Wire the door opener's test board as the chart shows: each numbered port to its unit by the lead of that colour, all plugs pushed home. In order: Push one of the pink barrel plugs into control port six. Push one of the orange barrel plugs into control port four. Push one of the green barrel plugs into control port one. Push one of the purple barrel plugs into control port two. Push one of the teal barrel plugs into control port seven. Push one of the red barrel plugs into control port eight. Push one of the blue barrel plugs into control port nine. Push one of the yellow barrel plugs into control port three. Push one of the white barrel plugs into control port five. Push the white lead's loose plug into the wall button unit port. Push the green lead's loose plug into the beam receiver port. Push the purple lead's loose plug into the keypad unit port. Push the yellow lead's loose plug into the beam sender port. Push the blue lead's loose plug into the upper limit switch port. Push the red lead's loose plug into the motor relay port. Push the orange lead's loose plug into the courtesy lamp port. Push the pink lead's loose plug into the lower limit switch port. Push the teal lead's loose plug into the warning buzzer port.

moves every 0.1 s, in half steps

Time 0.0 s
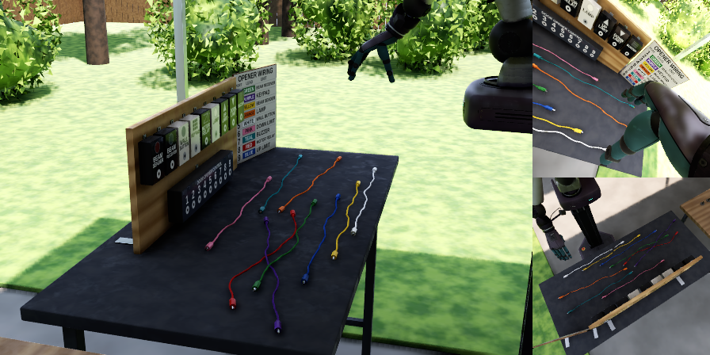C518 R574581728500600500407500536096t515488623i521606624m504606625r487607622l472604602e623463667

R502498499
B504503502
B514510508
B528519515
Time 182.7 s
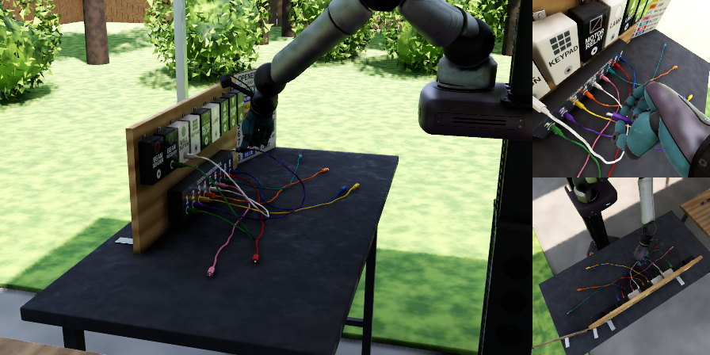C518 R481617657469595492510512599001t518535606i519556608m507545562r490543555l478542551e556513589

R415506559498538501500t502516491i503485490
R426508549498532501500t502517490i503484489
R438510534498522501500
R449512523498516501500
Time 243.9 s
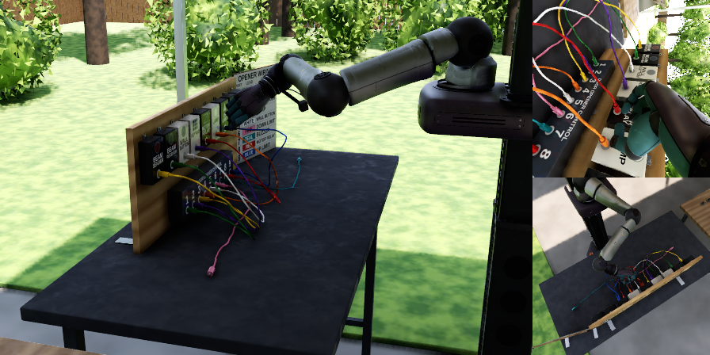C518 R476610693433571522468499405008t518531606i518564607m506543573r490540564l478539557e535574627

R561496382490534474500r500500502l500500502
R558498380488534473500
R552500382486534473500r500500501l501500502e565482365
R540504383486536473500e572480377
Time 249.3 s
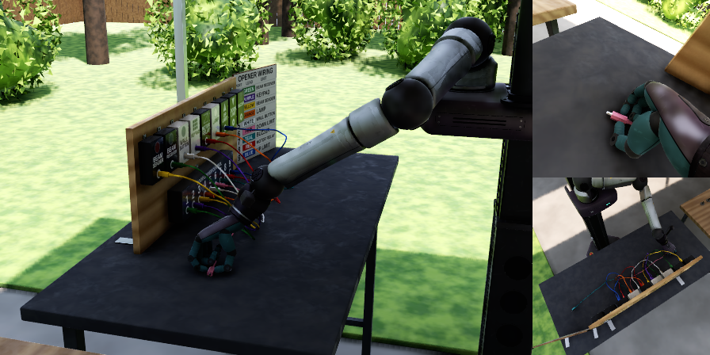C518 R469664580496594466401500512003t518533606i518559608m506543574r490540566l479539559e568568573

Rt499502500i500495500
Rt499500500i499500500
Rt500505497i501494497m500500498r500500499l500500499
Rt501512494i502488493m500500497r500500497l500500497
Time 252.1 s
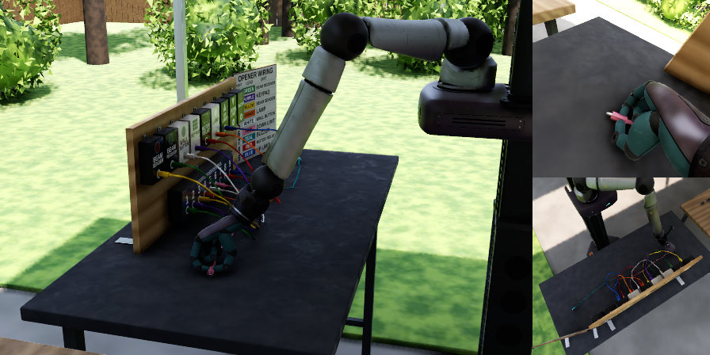C518 R469664580496594466401500513000t518535606i519556607m506545563r490542556l478542551e540539601

R522460507500514500500t502514492i503486492r500501499
R544458516499514498500t501510495i502490495m500500499l500500499
R577466529499514498500t501507496i502493496
R602474539499512498500
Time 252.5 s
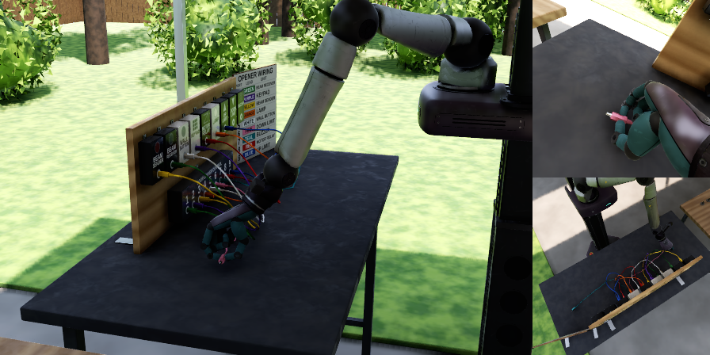C518 R477658583494594466402501522001t518535606i520556608m506545562r490543556l478542550e544531596

R621478545500512500500t501509496i501491495
R628480551500512500500t501511495i501489494m500500501l500500501
R629480559500512500500t502513493i502488492
R625482567499514498500t502515492i502486491
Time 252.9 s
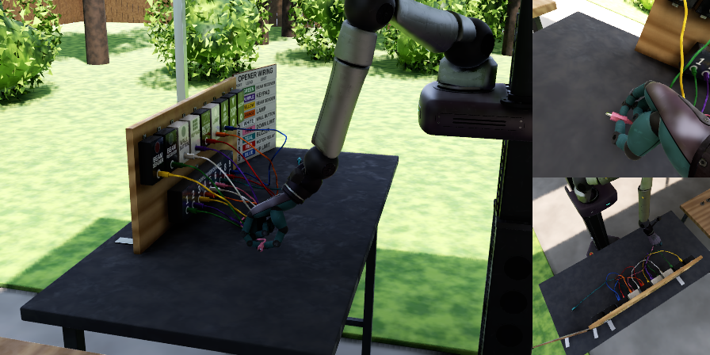C518 R499654592491594467404501529001t518535606i519556607m506545563r490543556l478542551e550523591

R618484578501518497500t502516491i502485490
R609486587501522497500t502517490i504484490
R599488600501524497500
R589490608499524498500e480502520
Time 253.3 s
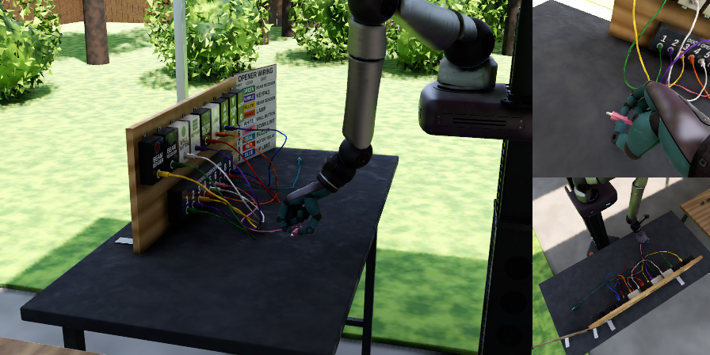C518 R518652607488594469409502541000t518535606i519556607m506545563r490543556l478542551e552520590

R575490617499524496500e469512533
R563492624499524496500e461518544
R552492630499524498500t502515493i503486492e451522559
R546492635499522498500t501510495i502490495m500500499l501500499e448524566
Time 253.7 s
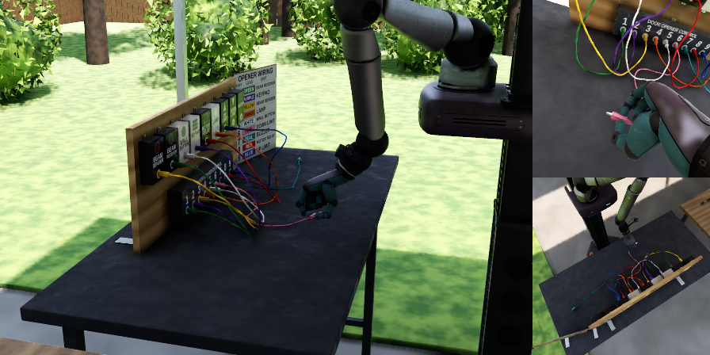C518 R528650629485594470416503554001t518535606i519556608m506545563r490543556l478542551e546522598

R542490636499522498500t501507497i502493496
R539490635499522498500
R539490635499522498500e452528595
R539490635499522498500l500500501e457528597
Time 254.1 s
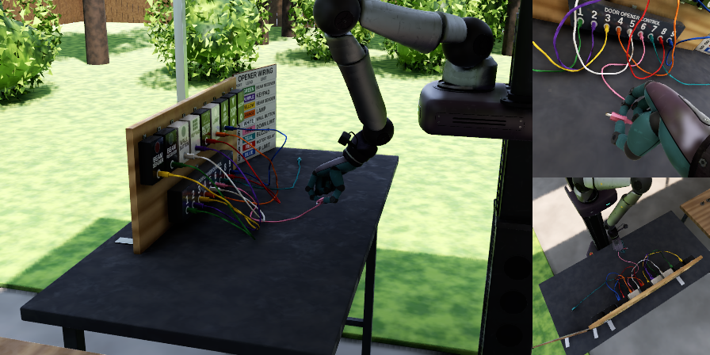C518 R535649652482594472424505565001t518535606i520556608m506545562r490543555l478542550e536527613

R533482635499524498500e466514598
R523468632499528498500e479486598
R507446623499534498500e497442589
R492426612499538498500e517404568
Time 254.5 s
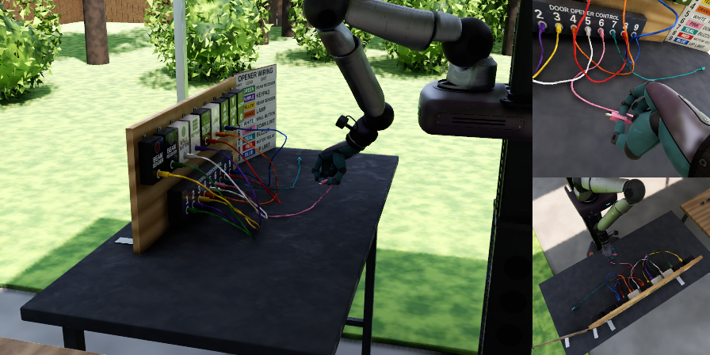C518 R538643675478594475436506577001t518535606i520556608m506545562r490543556l478542551e532526630

R473408595499542498500e540370545
R462398582499544496500t501508496i500492495m500500501e561354522
R449398576499546496500t501509496i500491495
R440406580499546496500t501511495i501489494
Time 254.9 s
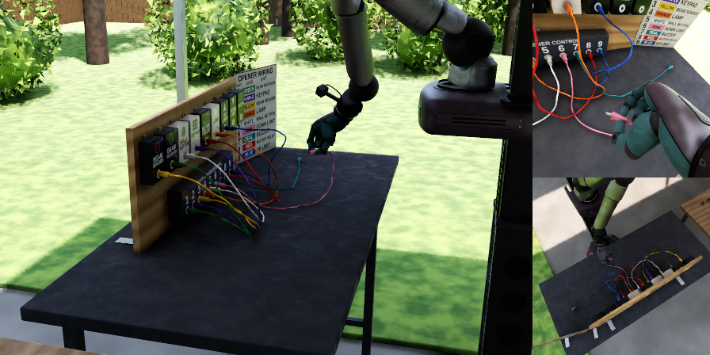C518 R531626690474594480459508591001t518535606i519556608m506545563r490543556l478542551e541502636

R431426590497546497500t502513494i503488493
R425446598497546497500t502514493i503487492
R422468606497546497500t501509496i502491495m500500499
R418484607497544499500t501508497i502492496
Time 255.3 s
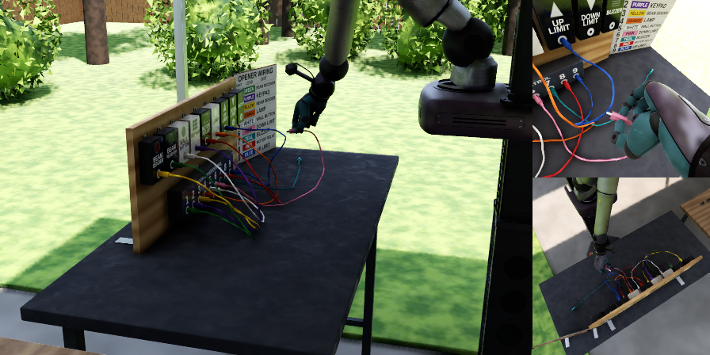C518 R517617707471595486486511598001t519535606i519556608m506545562r490543556l478542551e549490644

R416496608497542499500
R417500610497540499500t501510495i501490494
R418502607497540499500t501512493i501488492m500500501
R419502605497540499500t502514492i503487491
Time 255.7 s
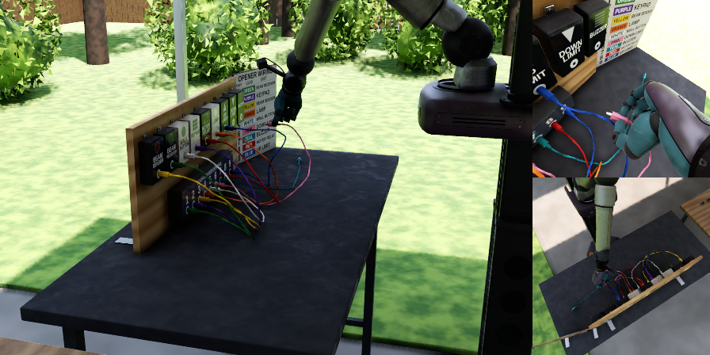C518 R502617726469595491510513599001t519535606i521556608m506545562r490543556l478542551e546495655

R423504591497536499500t502515491i503485490
R428508571498530501500t502517490i501483488e471560543
R437512549500522500500i503484489
R446514533500516500500
